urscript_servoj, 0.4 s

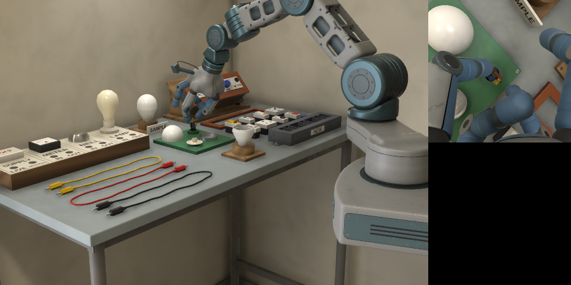R joints 63 -38 40 82 -3 33 86, 660 -365 912, 40 -13 -91, -31 -95 0, 30, tips 0 -24 157, 72 0 158, 0 25 157, 23 0 99. Torso joints 578. Camera -6 1264 1368, 33 -90 -29, -94 -35 -1
servoj([1.0916, -0.6706, 0.6919, 1.4328, -0.0510, 0.5827, 1.5024])
rq_move(207)
set_thumb([0.000, -0.024, 0.157])
set_index([0.072, 0.000, 0.158])
set_middle([0.000, 0.025, 0.157])
set_ring([0.023, 0.000, 0.099])
set_torso([0.578])

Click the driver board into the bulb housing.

servoj([1.0932, -0.6727, 0.6950, 1.4384, -0.0499, 0.5721, 1.5021])
rq_move(220)
set_thumb([0.000, -0.017, 0.159])
set_index([0.073, 0.000, 0.158])
set_middle([0.000, 0.020, 0.158])
set_ring([0.023, 0.000, 0.098])
